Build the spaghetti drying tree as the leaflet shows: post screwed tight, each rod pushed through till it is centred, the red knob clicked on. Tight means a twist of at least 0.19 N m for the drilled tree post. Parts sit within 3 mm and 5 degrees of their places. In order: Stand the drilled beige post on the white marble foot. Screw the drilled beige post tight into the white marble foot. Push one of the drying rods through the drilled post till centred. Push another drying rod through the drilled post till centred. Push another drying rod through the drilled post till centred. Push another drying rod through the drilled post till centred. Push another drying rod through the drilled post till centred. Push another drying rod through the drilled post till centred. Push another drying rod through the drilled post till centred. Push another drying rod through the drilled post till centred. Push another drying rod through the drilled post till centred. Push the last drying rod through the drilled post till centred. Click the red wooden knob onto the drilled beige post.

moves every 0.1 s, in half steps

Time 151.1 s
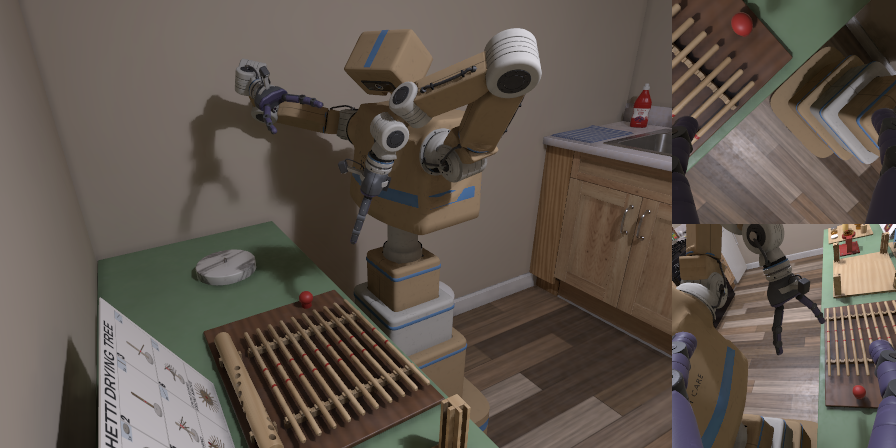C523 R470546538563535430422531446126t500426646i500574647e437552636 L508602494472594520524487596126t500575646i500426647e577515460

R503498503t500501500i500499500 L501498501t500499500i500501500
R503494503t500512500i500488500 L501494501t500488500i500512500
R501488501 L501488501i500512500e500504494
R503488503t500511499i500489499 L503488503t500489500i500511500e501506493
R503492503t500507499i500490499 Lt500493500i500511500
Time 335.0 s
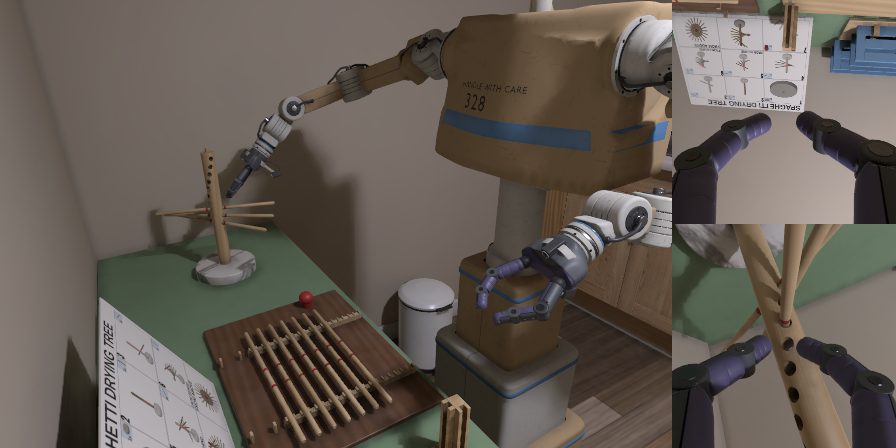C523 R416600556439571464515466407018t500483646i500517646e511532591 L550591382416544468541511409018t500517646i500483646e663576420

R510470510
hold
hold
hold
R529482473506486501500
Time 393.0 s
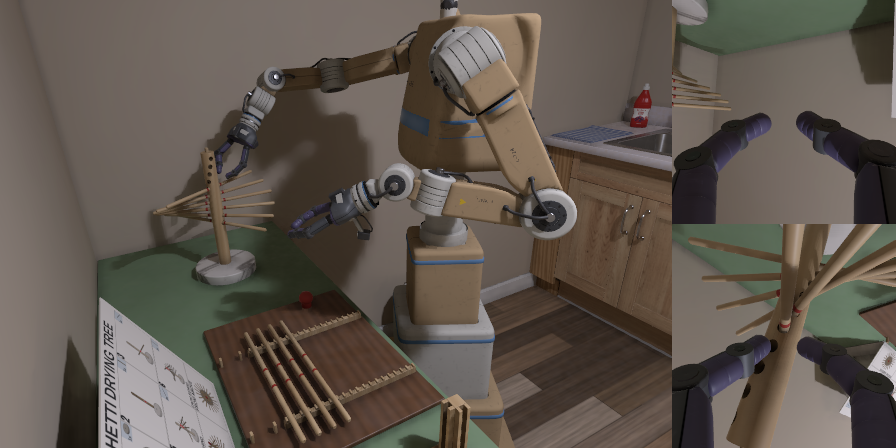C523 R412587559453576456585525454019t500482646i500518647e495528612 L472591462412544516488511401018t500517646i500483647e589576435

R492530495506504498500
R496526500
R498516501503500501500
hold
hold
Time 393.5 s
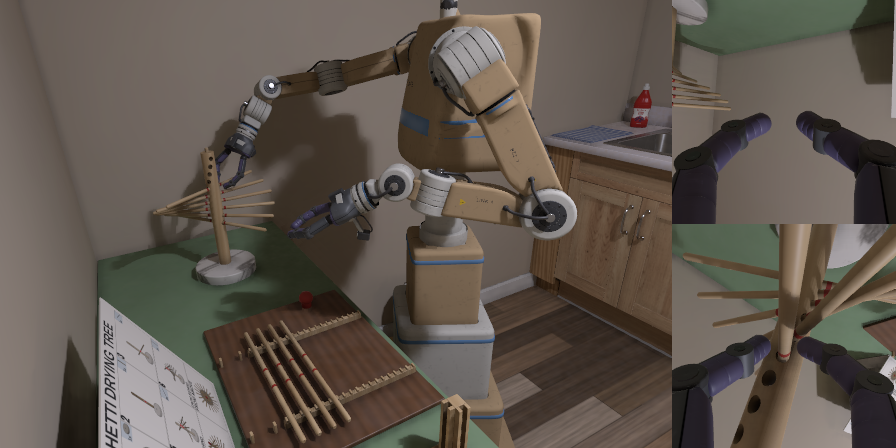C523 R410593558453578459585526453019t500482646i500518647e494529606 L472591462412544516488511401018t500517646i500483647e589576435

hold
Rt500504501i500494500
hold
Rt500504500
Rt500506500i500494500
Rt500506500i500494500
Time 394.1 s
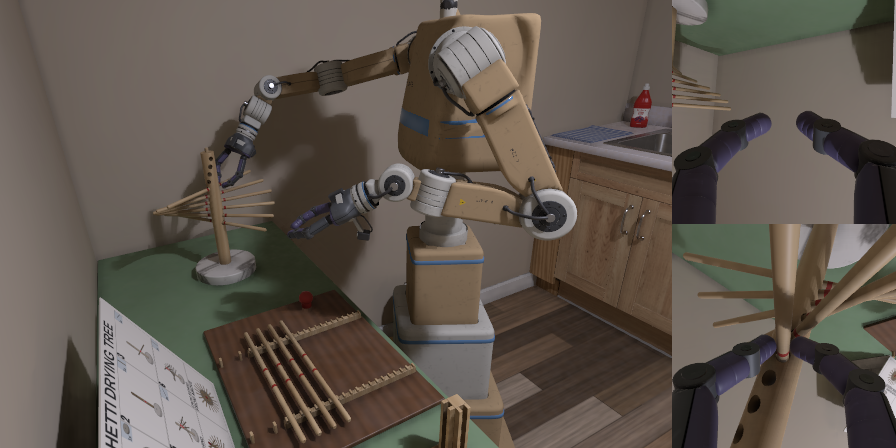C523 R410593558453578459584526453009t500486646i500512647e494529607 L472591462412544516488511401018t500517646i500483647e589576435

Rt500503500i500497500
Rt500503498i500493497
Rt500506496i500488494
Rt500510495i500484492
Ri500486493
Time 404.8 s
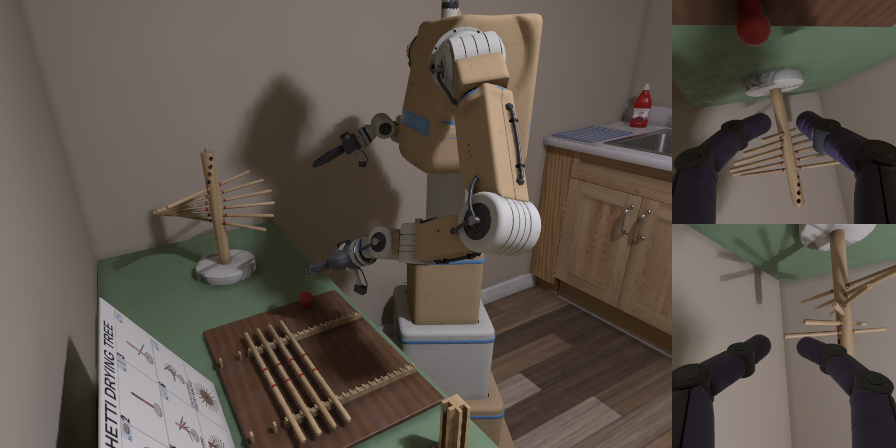C523 R479591590411544493502489401019t500482646i500517647e598577605 L480629478431551551433480429018t500517646i500483647e555566401

L533582339456524502500e456424439
L528560324456520502500e468424446
L526538323459516501500e477428454
L525520336463512500500e484436464
L521506362471508501500e493448474
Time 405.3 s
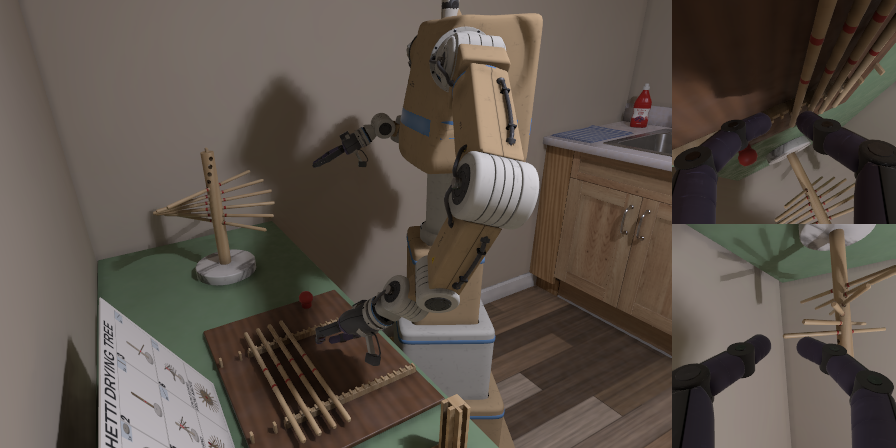C523 R479591590411544493502489401019t500482646i500517647e598577605 L487645433438567540423457453018t500517646i500483647e547547388

L516498401480504501500e498464484
L513494436485502500500e498476488
L507496473
hold
hold
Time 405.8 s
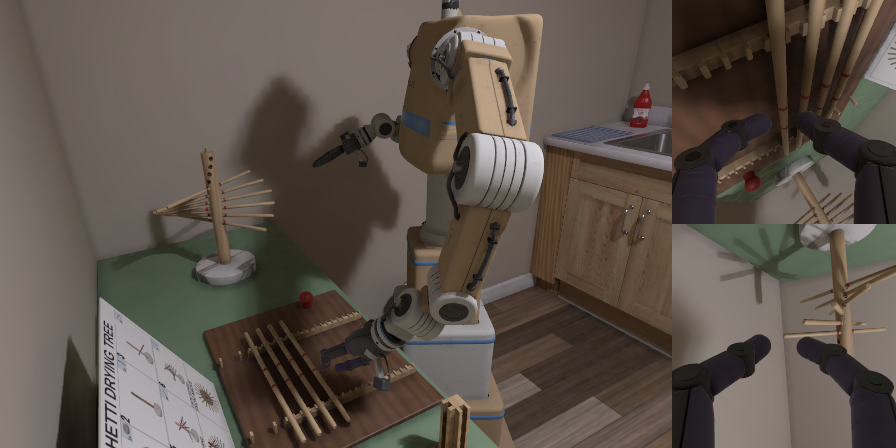C523 R479591590411544493502489401019t500482646i500517647e598577605 L490645418438571534422452460018t500517646i500483647e547541385

hold
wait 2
L502496505
L501496507
hold
hold
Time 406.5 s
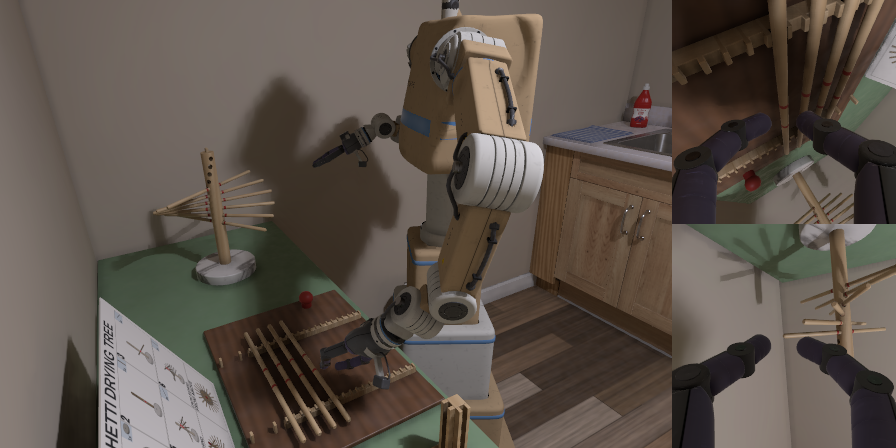C523 R479591590411544493502489401019t500482646i500517647e597577605 L490644418438571534422452460018t500517646i500483647e547541385

hold
L485516511
L471532518
L470532520
L480522513498500499500
L485518511
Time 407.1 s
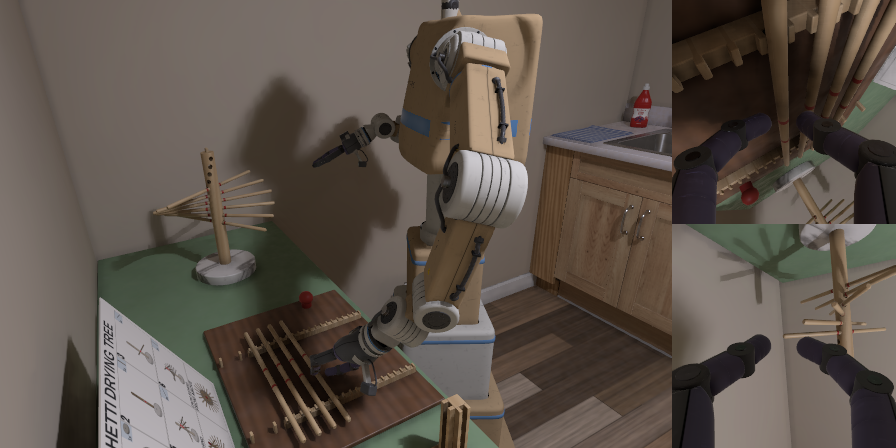C523 R479591590411544493502489401019t500482646i500517647e597577605 L484651422438571534422452460018t500517646i500483647e544548389

L487514510
L493506508
hold
hold
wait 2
Lt500496500i500505500
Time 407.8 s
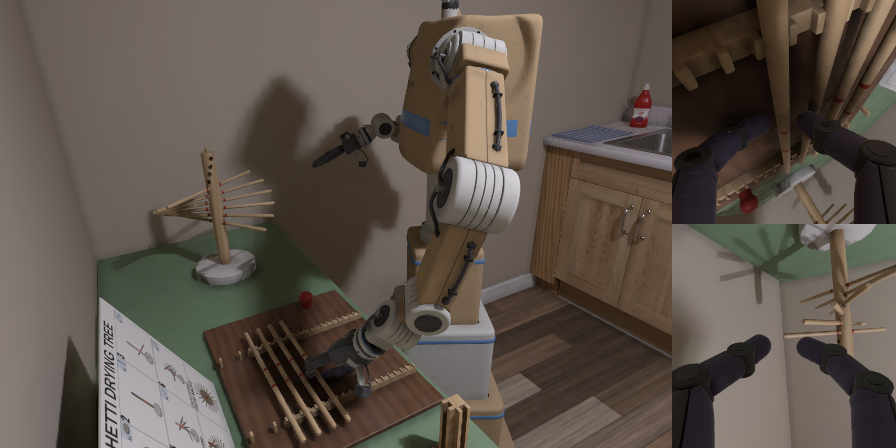C523 R479591590411544493502489401019t500482646i500517647e597577605 L482653423438571534422452460018t500517646i500483647e543551390

hold
Lt500496500i500505500
Lt500496500i500505500
Lt500496500i500505500
Lt500496500i500505500
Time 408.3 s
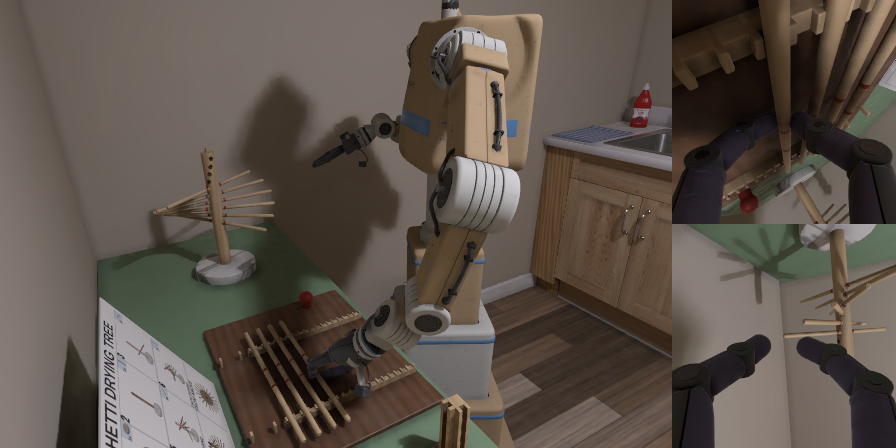C523 R479591590411544493502489401019t500482646i500517647e597577605 L482653423438571534422452460007t500512646i500488647e543551390

Lt500498499i500505498
Lt500494497i500511495
L501498503t500490495i500517491
Lt500489495
Lt500488495i500517492
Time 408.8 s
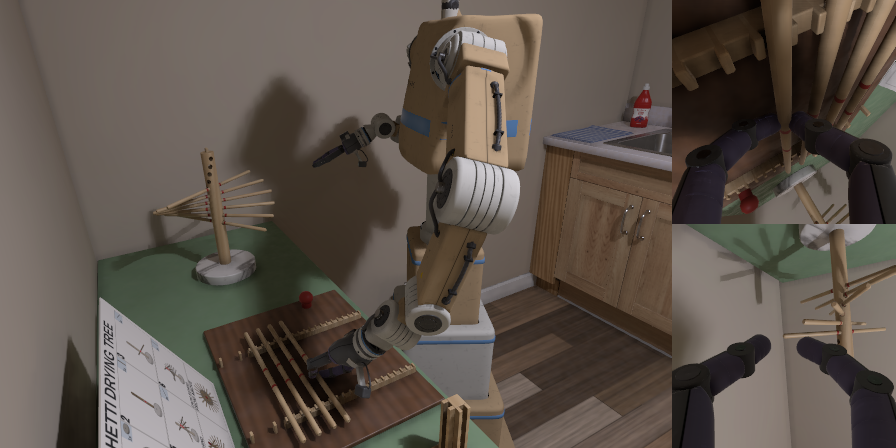C523 R479591590411544493502489401019t500482646i500517647e597577605 L482653423438571534422452460004t500511646i500491646e543551390

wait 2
Lt500494498i500508497
Lt500501500i500501500
Lt500502500i500498500
Lt500504500i500496500
Lt500505500i500493500
Lt500505500
Lt500503500
Lt500501500
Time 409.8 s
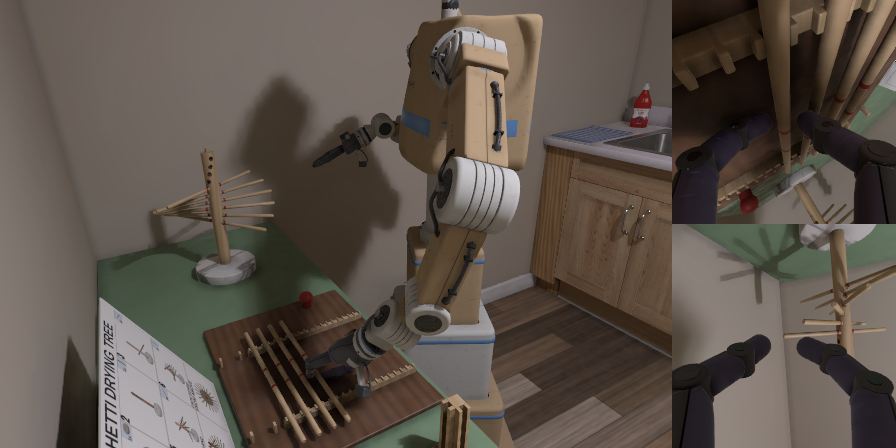C523 R479591590411544493502489401019t500482646i500517647e597577605 L482653423438571534422452460019t500518646i500483647e543551390

hold
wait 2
Lt500495500i500505500
hold
Lt500495500i500505500
Lt500495500i500506500
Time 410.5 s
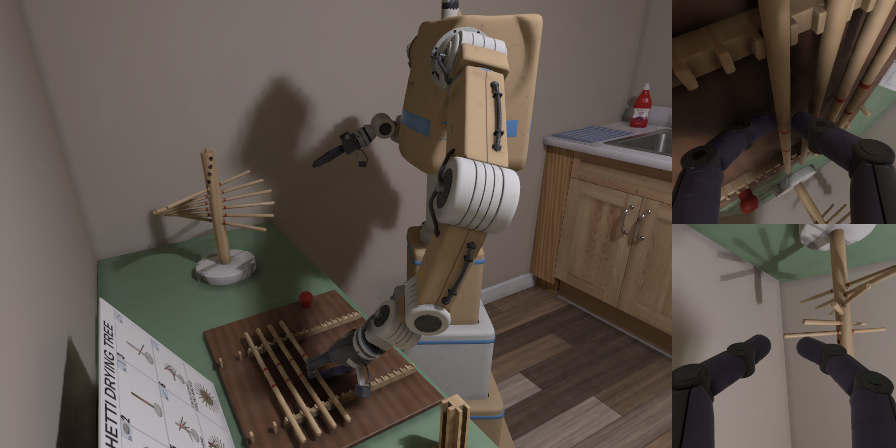C523 R479591590411544493502489401019t500482646i500517647e597577605 L482653423438571534422452460010t500513646i500487647e543551390

Lt500495500i500505500
Lt500498500i500506500
Lt500496498i500507497
Lt500492496i500513494
Lt500488494i500518490
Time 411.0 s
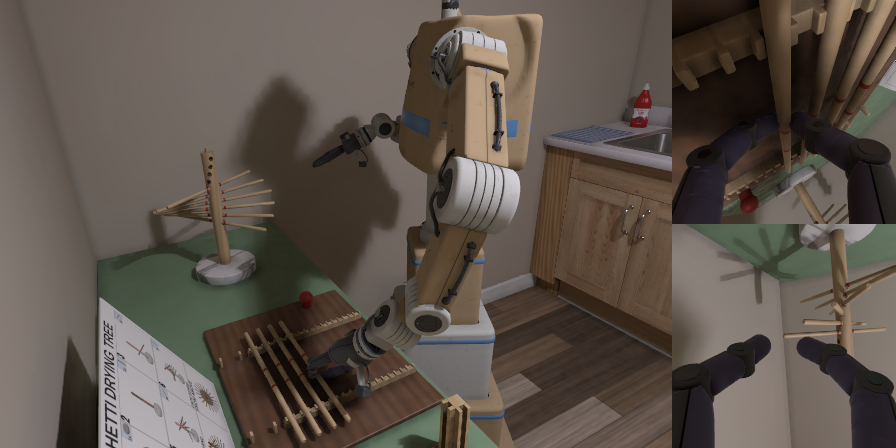C523 R479591590411544493502489401019t500482646i500517647e597577605 L482653423438571534422452460005t500511646i500490647e543551390

Li500517491
Lt500487494i500518491
L502490501
L502476501t500488495
L495456502
L483438506499502502500
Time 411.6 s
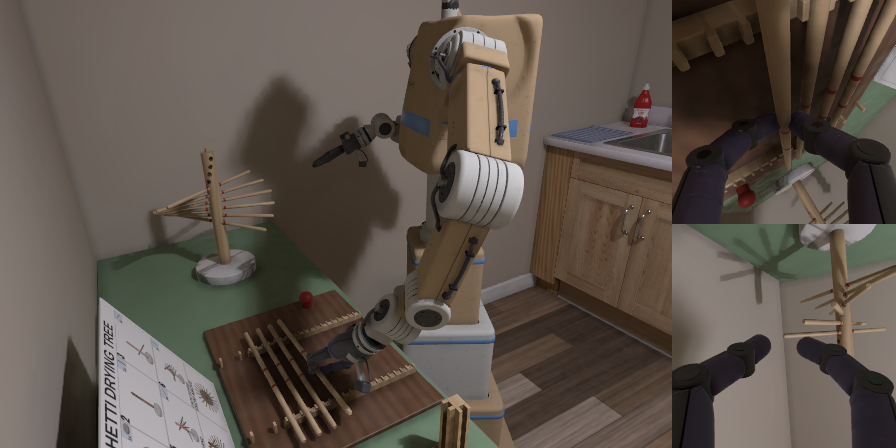C523 R479591590410544493502489401019t500482646i500517647e597577605 L482649423438571534422452460004t500511646i500490646e543547388

L468422509499504502500
L455412510501504503500
L445408512501506503500
L441408513501508503500
L438408514499508502500
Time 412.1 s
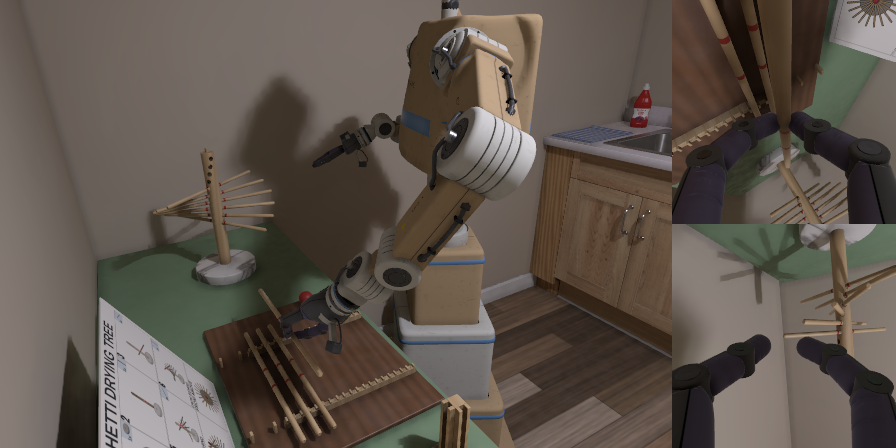C523 R479591590410544493502489401019t500482646i500517647e598577605 L470628425438570536422450463004t500511646i500490646e542533383

L435408517501508503500
L435412517501508503500
L432410518500510504500
L431412517500510504500
L430414519501510503500
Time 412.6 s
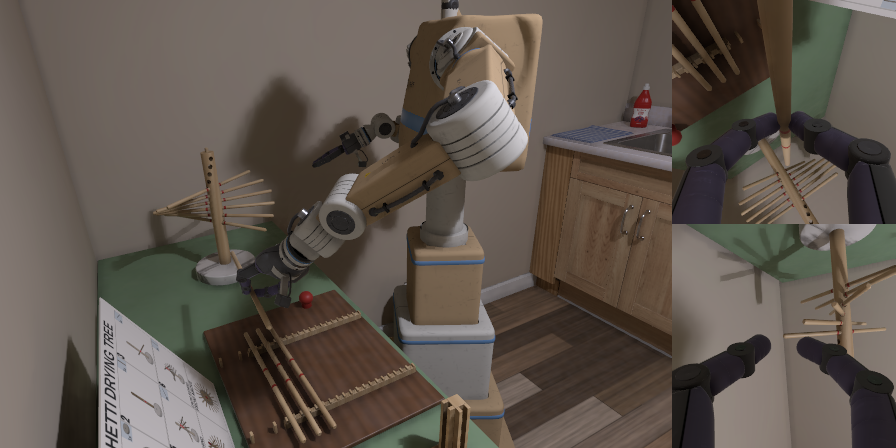C523 R479591590411544493502489401019t500482646i500517647e598577605 L452605429439568541421448469004t500511646i500490646e538527382

L427414520501510503500
L426418522499512504500
L425422526500512506500
L422426529500514506500e432494529
L419434530500516506500
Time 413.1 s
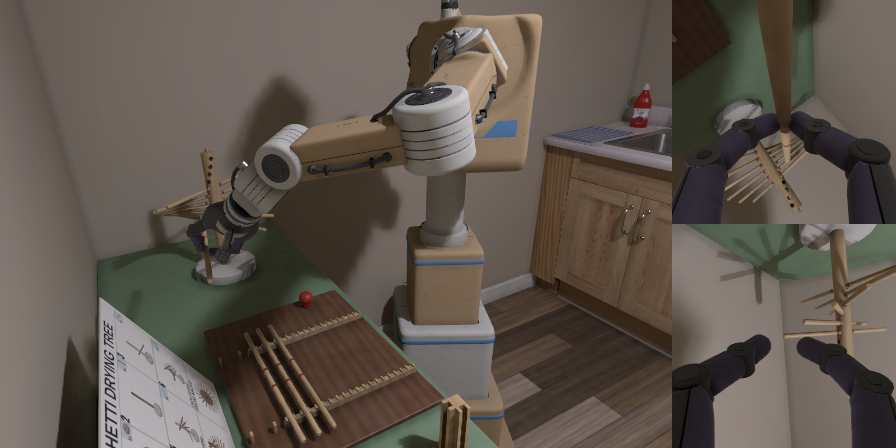C523 R479591590411544493502489401019t500482646i500517647e598577605 L432586435441566548420445478004t500511646i500490646e526527387

L416444531501518507500
L425464532501518507500
L433480531501518507500
L454492524500512506500
L480496513
